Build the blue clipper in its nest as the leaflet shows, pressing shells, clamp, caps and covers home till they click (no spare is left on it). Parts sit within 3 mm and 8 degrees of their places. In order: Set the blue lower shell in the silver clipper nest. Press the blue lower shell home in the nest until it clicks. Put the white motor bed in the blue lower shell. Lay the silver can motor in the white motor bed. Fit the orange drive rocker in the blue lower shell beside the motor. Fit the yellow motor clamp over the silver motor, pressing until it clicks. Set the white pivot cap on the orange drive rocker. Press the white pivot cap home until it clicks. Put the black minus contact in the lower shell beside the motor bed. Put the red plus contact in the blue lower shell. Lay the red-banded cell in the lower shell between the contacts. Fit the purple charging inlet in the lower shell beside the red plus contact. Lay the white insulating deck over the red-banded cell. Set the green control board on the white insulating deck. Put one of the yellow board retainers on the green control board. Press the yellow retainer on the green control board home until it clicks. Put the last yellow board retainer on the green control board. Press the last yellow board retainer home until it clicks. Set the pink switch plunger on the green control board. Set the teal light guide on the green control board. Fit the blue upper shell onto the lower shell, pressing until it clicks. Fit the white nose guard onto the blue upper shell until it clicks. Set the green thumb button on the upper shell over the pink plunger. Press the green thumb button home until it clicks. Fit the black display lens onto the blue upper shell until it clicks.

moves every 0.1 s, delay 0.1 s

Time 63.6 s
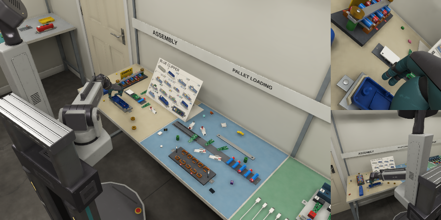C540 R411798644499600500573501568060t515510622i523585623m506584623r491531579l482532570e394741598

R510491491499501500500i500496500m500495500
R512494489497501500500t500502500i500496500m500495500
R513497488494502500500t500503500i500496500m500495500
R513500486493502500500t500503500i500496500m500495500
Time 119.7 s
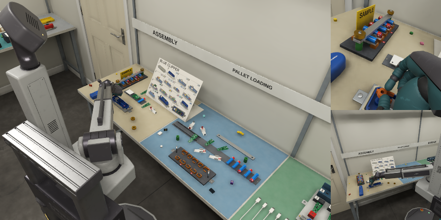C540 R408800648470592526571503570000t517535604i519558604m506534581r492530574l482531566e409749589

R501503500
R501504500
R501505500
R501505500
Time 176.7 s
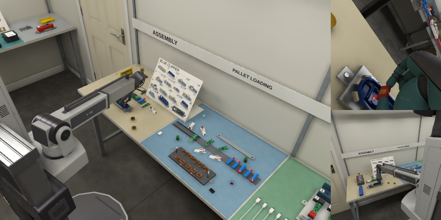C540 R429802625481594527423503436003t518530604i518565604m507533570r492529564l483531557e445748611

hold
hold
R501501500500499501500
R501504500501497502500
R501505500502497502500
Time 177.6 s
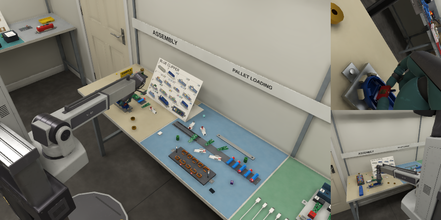C540 R429804625478594528425503433003t518530604i518565604m507533570r492529564l483531557e446750612

R500502500
R501503500
R501504500
R501504500
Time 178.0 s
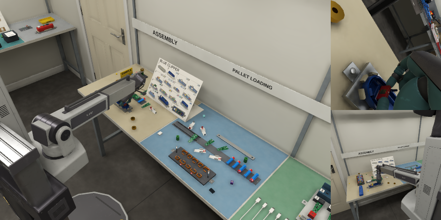C540 R429805625478594528425503434003t518530604i518565604m507533570r492529564l483531557e445751612

hold
R501501500
hold
hold
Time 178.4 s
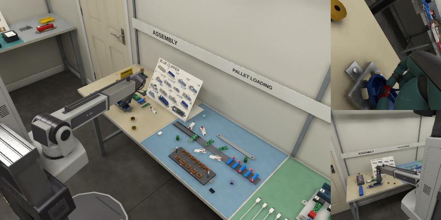C540 R429806625478594528425503434003t518531604i518565604m507533570r492529564l483531557e445752612

Rt500507497i501494498l501500500
Rt500502499i500498499r500500499l501500500
Rt500499500i500501500r500500501l500500501
Rr499500500l500500501
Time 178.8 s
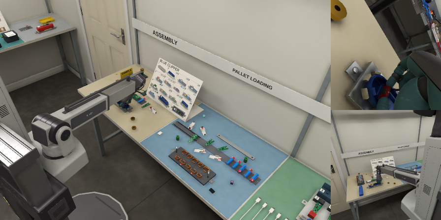C540 R429806625479594528425503434004t518530604i518566605m507533570r493529565l483531557e445752612

Rt500498500r499500500
Ri500501500r500500499
Rt500496500i500503500
Rt499495500i499506500m500501506r500500503l500500502
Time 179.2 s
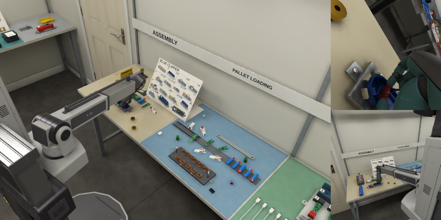C540 R429806625479594528425503434007t518528604i518567605m507533570r492529565l483531557e445752612

Ri499507500m500502509r500499505l500501505
Rm500502509r499502509l500499508
Ri499506501m500502506r499502507l500501509
Ri499505502m500500507r499501504l500500504
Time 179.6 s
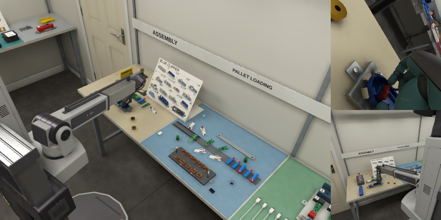C540 R429806625478594528425503434014t517524604i517571604m507535579r492530573l483530565e446752612

Rm500501506r500501503l500501503
Rm500501505r500501503l500501502
Ri499505503l500501504
R499498499m499501502l500501504
R499490499
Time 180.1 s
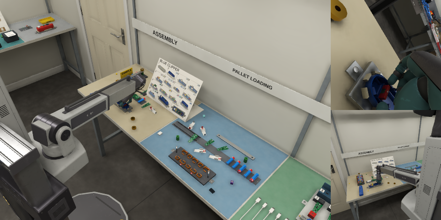C540 R429806625478594528425503433015t517524604i517571605m507536585r492531578l482532569e446751612

R501482500500501500500t500502500i500499501
R504476501499507500500i500496498
R508476503498515499500t500505499i501492497m500499498r500499497l500500499
R513481506497526498500t501501500i501496499m500500501r500500499l500500501
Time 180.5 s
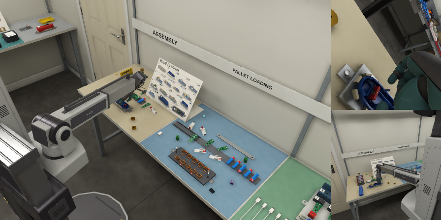C540 R430798626481594528421502439014t517525604i517573606m506536586r492531578l482532570e447743610

R518487509495535498500t500501500i500497499m501500500l500501500
R523493512493540499500t501504499i501494498m501499497r500499496l501500498
R527498514492541500500t500498500i500499500m500501501r499500500l500500501
R531503516492541501500t500498500i500501501r500500501
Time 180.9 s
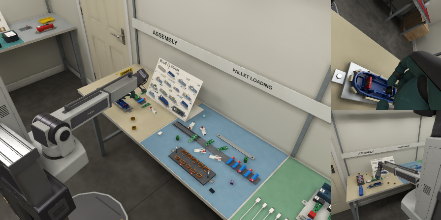C540 R438793630498597525401501485007t517529603i518567604m507535584r492531576l482532568e453740605

R534505518492540501500
R536506520491539503500
R537506520491539505500
R534506517492537505500
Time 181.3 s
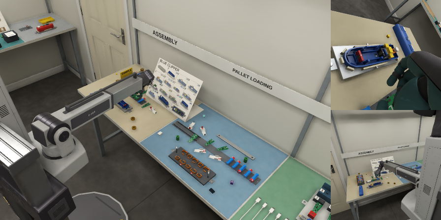C540 R452795638505599510409500542012t517526604i518569605m506536587r492531579l482532570e463741605

R528504513494532505500
R519503509496524504500
R512502506498516503500
hold
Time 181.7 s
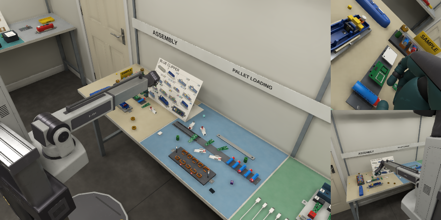C540 R462797643500600500434500575012t517526604i518569605m506536587r492531579l482532570e468743605

R502501501
hold
hold
hold
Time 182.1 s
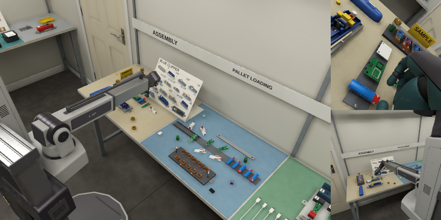C540 R462797643500600500436500577012t517526604i518569605m506536587r492531579l482532570e468743605

R500501499
R497507499
R494514498500498500500
R489520498500497500500
R487523498500497500500
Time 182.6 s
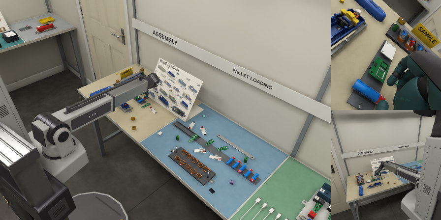C540 R460803642500600500435500576012t517526604i518569605m506536587r492531579l482532570e466748605

R492522499500498500500
R498518499t500501500i500498500
R500511499i500499500
Rt500503499i500496498m500499498r500500498l501500499
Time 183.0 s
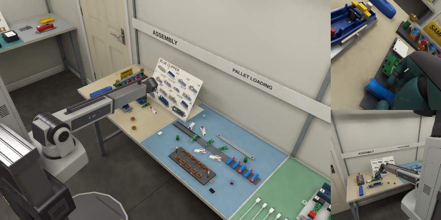C540 R457810642500600500433500574011t517526604i518568605m506536587r492531579l482532570e464754605

R501500500t500501500i500499500m500500499r500500499l500501500
Ri500499500m500500501
Rt500504500i500496499m500500499r500499498l500500499
Rt500501500i500499500m500500501r499500500l500500501
Rt500503500i500498500
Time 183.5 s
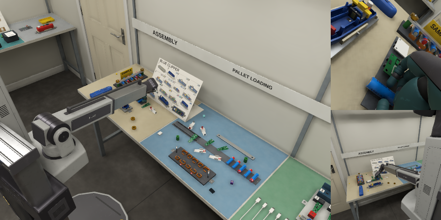C540 R457810642500600500433500575005t517530604i518565605m506536586r491531578l481532570e464754605

Ri500498499m500500501r500500499l501500501
Rt500500501i500499500r501500500l501500501
Rt500503500i500498500m500501500
Rt500504500i500496500
Rr499500500
Ri500498500
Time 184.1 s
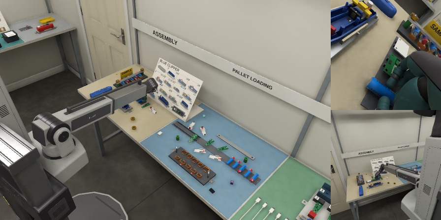C540 R457810642500600500433500575002t517533604i518562605m506536586r492531578l482532570e464754605

Rt501502498i501497498m500499499r500500499l500500499
Rt501506496i501493496m500498496r500499496l501500497
Rt501509495i502491495l502499496
Rm500498496r500499496
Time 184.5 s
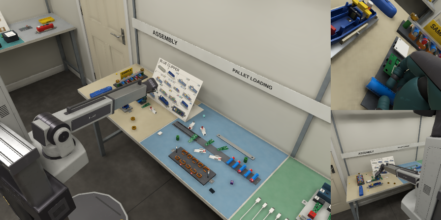C540 R457810642500600500433500575000t518533604i519561604m506535584r491531576l482532569e464754605

Rt501511495i502491496m500498496r500499496l502500496
Rt501511494m500498496r500499496l501499496
Rm500499496r500499496l501499496
R501499500m500499496r500499496l501499496
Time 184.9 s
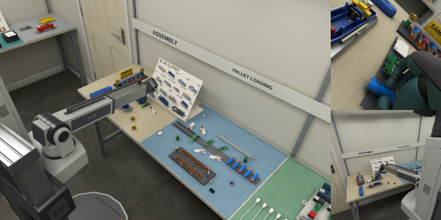C540 R457810642500600500433500575000t518533605i520560604m506533580r492530573l483531563e464754605

R500492500m500499496r500499496l501500497
R499483499500502500500m500499496r500499496l501500497
R494476497500511500500m500499496r500499496
R488474495500521500500
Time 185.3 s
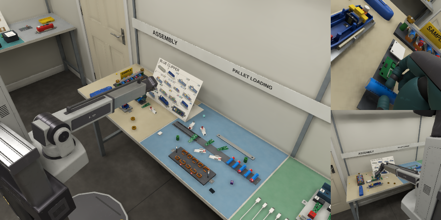C540 R456804642500600500438500579000t518534605i520560604m507532574r492528568l484530559e462749603

R481474492500531501500m500500497r500500496l500501499
R475476490500537501500
R469481489500540501500
R465485488500541500500t501511493m500501498r500500497
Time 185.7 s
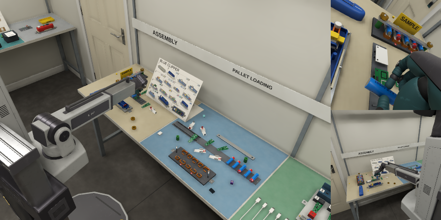C540 R446794637499600500484500599000t518534605i520560604m507532571r492528566l483531557e441740591

R463490489500541500500
R464496489500541500500
R467502490500541501500
R471506492500540501500
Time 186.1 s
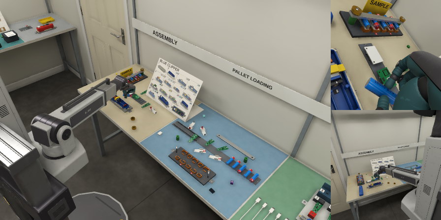C540 R431792632498600501543500590000t518534605i520560604m507533570r492528565l483531557e414738583

R478511494500535500500
R485515495500527500500
R492518497500516500500
R497519499500507500500t501511492i500492496r500501498
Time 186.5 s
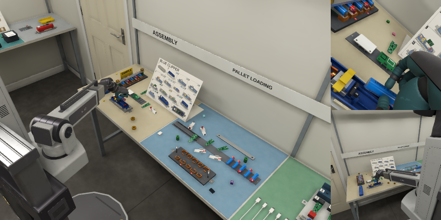C540 R424796630498600502573500568000t518534605i520560604m507533570r492528565l483531557e401741584

R500513500
hold
hold
hold
R501501500500499503500
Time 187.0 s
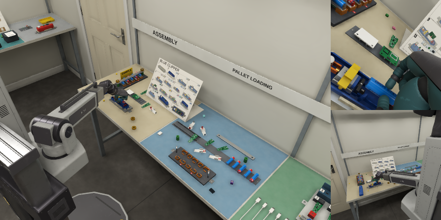C540 R424801630499600502575500566000t518534605i519560604m507533570r492529564l483531557e399745585

R502503500500497507500
R502504500500496508500
R502503500
R501503500
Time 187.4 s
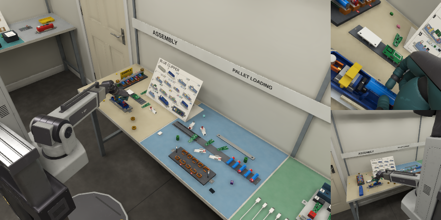C540 R424802630491600502573505568000t518534605i519560604m507533570r492529564l483531557e403745585

R501504500i501493497
R501506500
R501506500
R501505500
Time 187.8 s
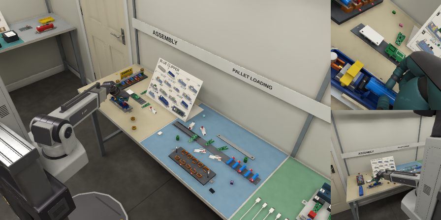C540 R424804630490600502573506569000t518534605i519560604m507533570r492529564l483531557e403747585

R501505500
R501506500
R501505500
R501503500
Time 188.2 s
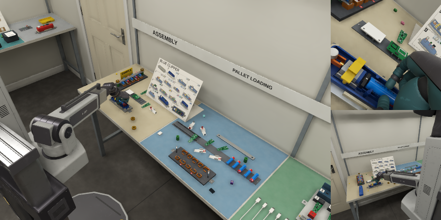C540 R424806630490599502573506569000t518534605i519560604m507533570r492529564l483531557e403749585

hold
hold
Rt501508495i501495498l501500500
Rt500503498i500498499r500500499l501500500
Rt500499500i500501500r500500501l500500501
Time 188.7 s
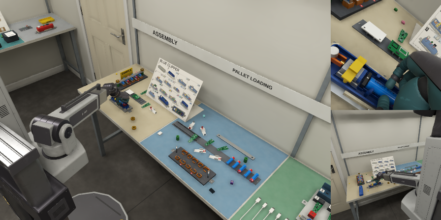C540 R424807630490600502573506569000t518534605i519560604m507533570r493529564l483531557e403749585

Rr499500500l500500501
Rt500499500i500501501r499500500
Rt500498500i500502501r500500499
Rt500496500i499504501
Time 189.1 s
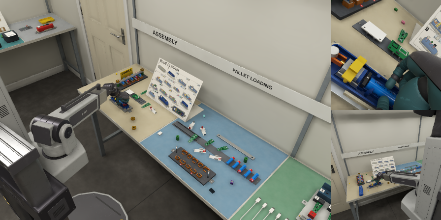C540 R424807630490600502573506569000t518533605i519561604m507533570r492529565l483531557e403749585

Rt500495500i498508501m500500503r500500503l500500502
Rt500497499i498508501m500501510l500501505
Ri499504501m500501507r499501509l500499508
Rm500503510l500501509
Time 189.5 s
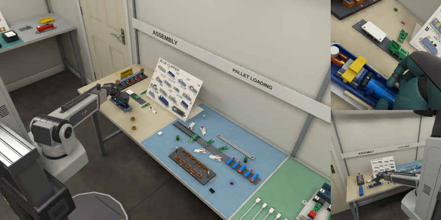C540 R424807630490600502573506569006t518528604i518567604m507533576r492529568l483531560e403749585

Rm500502507l500500504
Rm500502507r500501503l500501502
Rm500501505r500501503l500501502
Rm500501503l500502504
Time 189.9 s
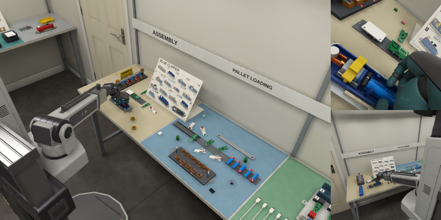C540 R423807630490600502573506569008t518528604i518567605m507535584r492530575l482531566e403749585

R501498500r500501502l500501504
R501490500i499502501
R502481499i500501500l500500502
R506475496500501500500t500503499i501496499r500500499l500500501
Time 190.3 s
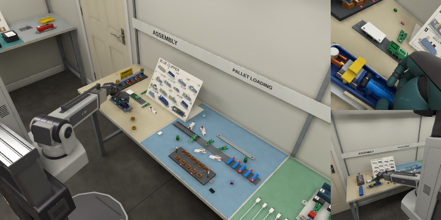C540 R424804630490600502573506569009t518528604i517568606m507536586r492531578l482532570e403746585

R512473490500503500500t499501500i500498500r499500500
R525476478501505500500t500503499i501497499r500500499
R537481466501507501500t500506498i501494497m500499497r500499496l501500497
R545486458501508500500t500500501i500499500m500500501r500501500l500500501
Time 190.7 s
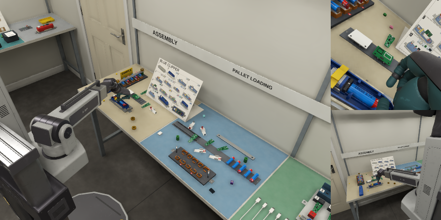C540 R431794624490599503576505565005t518531603i518565605m507536586r491531578l482532570e410737577

R548492454500510500500t500498501i499501501r500500501
R549496452500510500500l500501502
R550498452500510500500
R550499452500510499500i500501500
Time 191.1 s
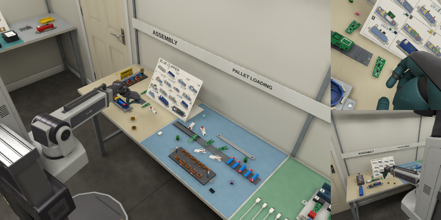C540 R451790605490599506584505554005t518530604i518565605m507536587r492531578l482532570e423735562

R550501451500510499500
R549502450500510499500
R548502450500510499500
R548502450500510499500
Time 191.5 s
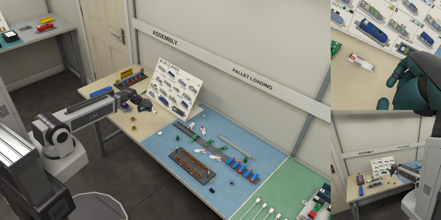C540 R472790585491599508591505541006t518530604i518566605m507536587r492531578l482533570e437735547

R547503449501509499500
R546502448501509499500
R544502447500509499500
R543502446500509499500
